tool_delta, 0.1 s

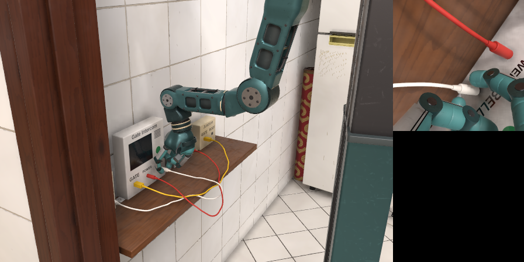R -92 565 1121, -35 91 21, -78 -41 48, 35, tips 0 30 107, 20 12 152, -21 12 152. Base. Camera 611, 0 36 93, 100 1 0

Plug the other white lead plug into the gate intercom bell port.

R500493497491500499501t500500499i500500500m500500500 B500500500
